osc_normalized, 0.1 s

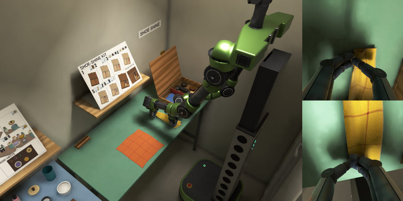R 392 108 861, 0 -14 -99, 2 -99 14, 0, tips 0 0 142, 12 2 146, -12 1 146. L 574 118 862, 8 -11 -99, 1 -99 11, 0, tips 0 7 145, 12 -7 146, -12 -8 146. Base. Camera -288 1229 2240, 47 -59 -66, -78 -63 0

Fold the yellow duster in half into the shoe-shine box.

[0.000, 0.000, 0.000, 0.000, 0.000, 0.000, 0.80, 0.000, -0.006, 0.005, 0.000, 0.000, 0.000, 0.000, 0.008, 0.005, 0.000, 0.000, 0.000, 0.000, 0.000, 0.000, 0.69, 0.000, 0.015, 0.005, 0.000, -0.008, 0.003, 0.000, 0.000, 0.000, 0.000, 0.000, 0.000]
